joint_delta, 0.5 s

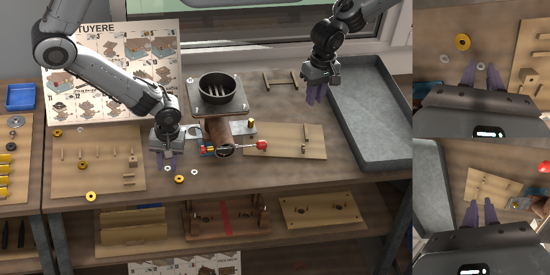R joints 17 68 -94 125 -24 -54 97, 98 -271 998, 0 0 -100, -24 97 0, 18. L joints 1 33 -85 83 -6 -50 75, 71 147 814, -1 0 -100, 27 96 0, 28. Torso joints 736. Base. Camera -1114 289 2075, 71 -15 -69, -17 -98 4

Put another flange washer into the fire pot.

R500500500500501500499500 L509496487491499506511472 B500500500
